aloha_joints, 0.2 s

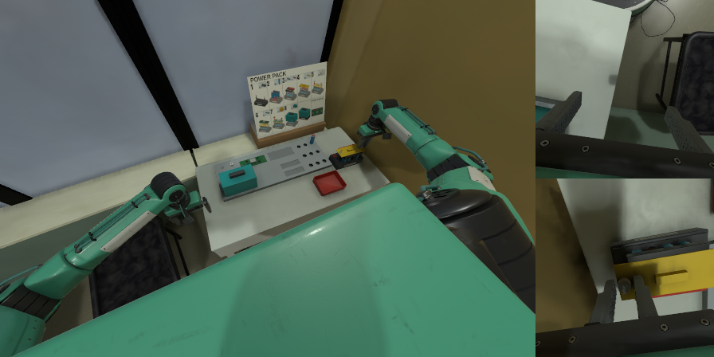R joints 20 62 -16 63 64 -83 -11, 505 -721 840, 0 0 -100, 9 100 0, 24. L joints 43 34 -68 110 52 -96 67, 473 122 845, 0 0 -100, 0 100 0, 110. Torso joints 716. Base. Camera 119 -31 1494, 50 -23 -83, -41 -91 0
[0.748, 0.587, -1.179, 1.923, 0.906, -1.673, 1.163, 1.00, 0.351, 1.080, -0.284, 1.108, 1.110, -1.456, -0.187, 0.22, 0.716, 0.000, 0.000, 0.000]

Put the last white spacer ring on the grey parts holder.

[0.748, 0.587, -1.179, 1.923, 0.907, -1.673, 1.163, 1.00, 0.352, 1.080, -0.285, 1.107, 1.109, -1.457, -0.187, 0.00, 0.716, 0.000, 0.000, 0.000]
